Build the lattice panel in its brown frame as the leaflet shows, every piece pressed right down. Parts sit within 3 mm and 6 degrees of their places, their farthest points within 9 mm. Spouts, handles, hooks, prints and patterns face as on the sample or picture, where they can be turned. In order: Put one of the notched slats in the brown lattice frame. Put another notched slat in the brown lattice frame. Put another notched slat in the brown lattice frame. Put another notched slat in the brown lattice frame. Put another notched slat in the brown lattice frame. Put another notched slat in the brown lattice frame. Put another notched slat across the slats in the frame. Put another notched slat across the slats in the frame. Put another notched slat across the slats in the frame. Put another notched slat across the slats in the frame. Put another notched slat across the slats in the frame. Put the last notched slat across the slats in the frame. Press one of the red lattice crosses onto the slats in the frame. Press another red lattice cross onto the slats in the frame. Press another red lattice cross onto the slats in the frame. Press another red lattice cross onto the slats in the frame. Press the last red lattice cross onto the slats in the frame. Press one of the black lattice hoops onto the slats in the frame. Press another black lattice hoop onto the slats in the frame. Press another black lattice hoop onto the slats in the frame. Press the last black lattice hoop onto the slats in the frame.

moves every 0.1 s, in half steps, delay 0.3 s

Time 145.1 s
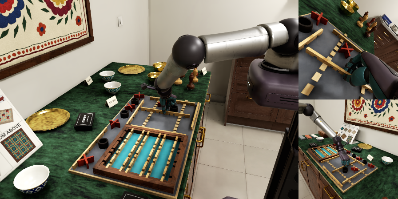C527 R521648512500600500532500595003t515538625i523556626m506556625r491540564l479539558e530542417

R501446502r499500497l501501498
R499428496r499500497l500501498
R494422477
R486430452r500501497l500500498
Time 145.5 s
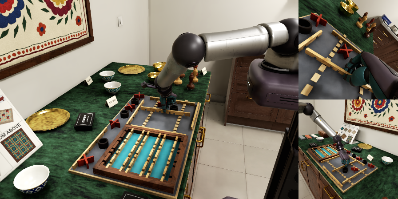C527 R521645512500600500532500595003t515538624i523556626m507556625r491540561l479540555e530540417

R478450417
R469470392l500501498
R463486377499500498500
R461496372r500502499
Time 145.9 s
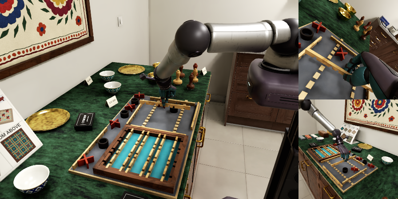C527 R519633508500600500532500595003t515538624i523556626m507556625r490540558l479540552e531531412

R461498372
R463500371
R463500371e554518422
R463500371499500498500
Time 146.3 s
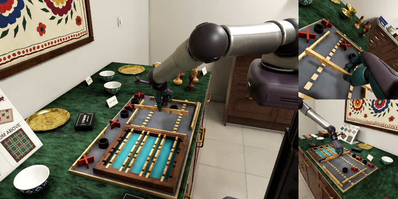C527 R513631487501600500532500595003t515538624i523556626m507556625r490542556l478541551e538530395

R461500372
R461498372
R461498372
R463498371e537512463
